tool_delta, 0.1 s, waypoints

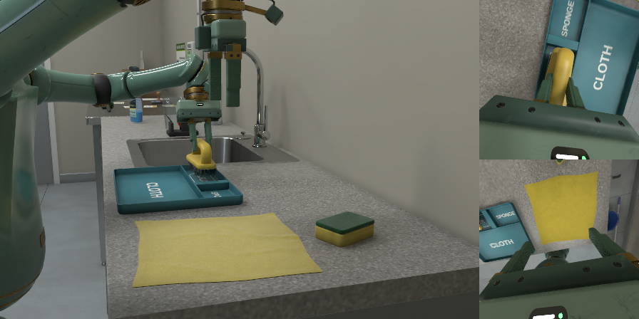R -27 65 805, 0 100 0, 28 0 -96, 110. L -97 228 1206, 11 92 -39, -96 -1 -28, 26. Base. Camera 1231, 0 21 98, 100 0 0

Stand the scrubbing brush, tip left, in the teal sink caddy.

R500500500 L491502518500500499474 B500500500
